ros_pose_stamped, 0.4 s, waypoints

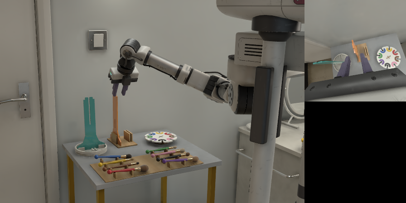R 905 -119 1038, 49 -18 -85, -35 -94 0, 31. Camera -276 965 1377, 66 -72 -23, -74 -68 1
pose: {position: {x: 0.9051, y: -0.1188, z: 1.0378}, orientation: {x: 0.947, y: -0.170, z: 0.268, w: 0.047}}
gripper: {position: 0.0305}

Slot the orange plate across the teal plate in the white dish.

pose: {position: {x: 0.9283, y: -0.1279, z: 0.9982}, orientation: {x: 0.948, y: -0.166, z: 0.268, w: 0.046}}
